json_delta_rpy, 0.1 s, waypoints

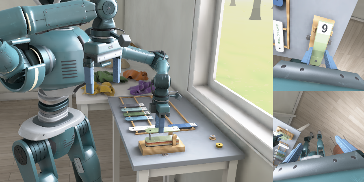R 377 -179 412, 0 0 -100, 0 -100 0, 110. L 361 224 104, 0 0 -100, 70 -71 0, 39. Base. Camera 869 -810 668, -49 81 -33, 85 53 3

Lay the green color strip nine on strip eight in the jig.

{"left": {"position": {"x": 0.0, "y": 0.1, "z": -1.0}, "rotation": {"roll": 0.2, "pitch": -0.2, "yaw": 0.0}, "grip": 0.30}, "base": {"forward": -0.1, "left": 0.0, "turn_left": 0.0}}
